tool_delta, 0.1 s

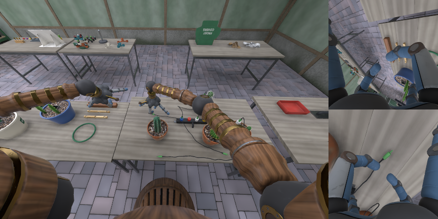R -96 808 649, 0 100 -1, 36 1 93, 31, tips 0 -24 163, 141 0 162, 0 26 163, -145 0 159. L -411 579 582, -11 81 57, 46 55 -70, 25, tips 0 22 163, 144 0 159, 0 -23 163, -140 0 163. Base. Camera 888, 0 78 63, 100 0 0

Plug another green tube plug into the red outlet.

R506503499499500498497t500502499i504500497m500497498r500500499 L501500499500500500501t500500500i502500498m500500500r495500495 B500500500
